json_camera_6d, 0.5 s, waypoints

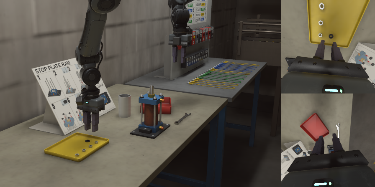R 184 -161 1768, -1 97 26, 89 12 -43, 30. L -191 132 1426, -1 96 26, -88 -14 46, 25. Base. Camera 564, 1 -96 -26
{"right": {"position": [0.184, -0.161, 1.768], "rotation": [0.448, -0.229, 0.865, 0.894, 0.124, -0.430], "gripper": 0.030}, "left": {"position": [-0.191, 0.132, 1.426], "rotation": [-0.483, 0.227, -0.846, -0.875, -0.137, 0.463], "gripper": 0.025}, "base": [0.000, 0.000, 0.000]}

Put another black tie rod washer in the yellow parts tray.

{"right": {"position": [0.184, -0.161, 1.768], "rotation": [0.448, -0.229, 0.864, 0.894, 0.125, -0.430], "gripper": 0.030}, "left": {"position": [-0.066, 0.011, 1.471], "rotation": [-0.695, 0.179, -0.697, -0.719, -0.191, 0.668], "gripper": 0.025}, "base": [0.000, 0.000, 0.000]}
